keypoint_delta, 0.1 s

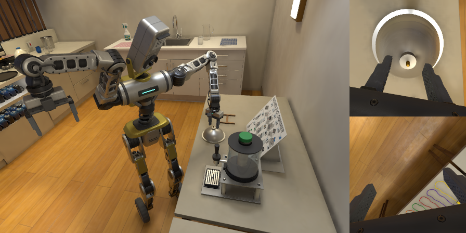R -430 379 572, 0 100 0, 81 0 59, 110. L 201 843 1139, 0 100 0, -72 0 70, 51. Base. Camera 941, -4 55 83, 100 8 0

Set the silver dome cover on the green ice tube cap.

L499515500499500499499500499 B500500500
